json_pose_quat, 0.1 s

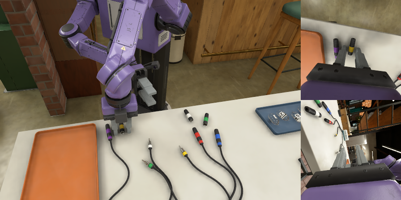R 482 369 90, 52 86 0, 0 0 100, 32. L 584 329 13, 0 -1 -100, -69 72 0, 30. Camera 898 625 524, -63 -39 -67, -54 84 1
{"right": {"position": [0.482, 0.369, 0.090], "rotation": [0.189, 0.189, 0.680, 0.683], "gripper": 0.032}, "left": {"position": [0.584, 0.329, 0.013], "rotation": [0.002, 0.375, -0.927, 0.003], "gripper": 0.030}}

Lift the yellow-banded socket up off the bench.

{"left": {"gripper": 0.000}}
